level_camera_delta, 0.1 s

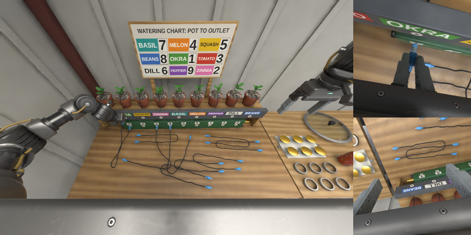R 466 343 303, 0 100 0, -100 0 0, 110. L -358 622 454, -1 92 40, 100 0 1, 12. Base. Head 0 52. Camera 784, 0 79 62, 100 0 0

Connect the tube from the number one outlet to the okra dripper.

R500500500 L501511510500500500488 B500500500
